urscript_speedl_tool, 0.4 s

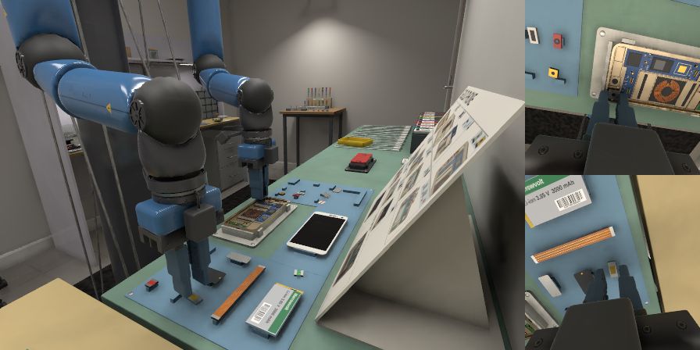R -107 248 324, 0 100 0, -63 0 -78, 20. L -17 247 636, 0 100 0, -50 0 -87, 13. Base. Camera 282, -1 30 95, 100 4 0

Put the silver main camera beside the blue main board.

speedl(in_tool([0.000, 0.000, 0.000, 0.00, 0.00, 0.00]), a=5) # right
rq_move(201) # right
speedl(in_tool([0.000, 0.000, 0.000, 0.00, 0.00, 0.00]), a=5) # left
rq_move(178) # left
set_base([0.000, 0.000, 0.000])
